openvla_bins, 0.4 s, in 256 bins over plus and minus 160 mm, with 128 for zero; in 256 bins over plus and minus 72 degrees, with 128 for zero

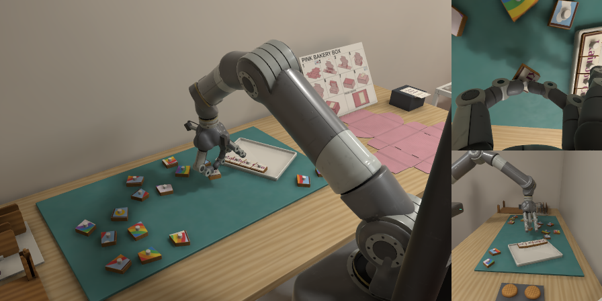R -39 61 1339, 6 81 58, 65 -47 60, 5, tips 0 -17 158, 30 114 166, 0 11 160, -30 115 165. Base. Camera 806, 0 -86 -51

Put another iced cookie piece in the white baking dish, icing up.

204 109 143 127 97 110 0 128 129 127 128 125 130 128 128 128 128 125 130 128 128 128
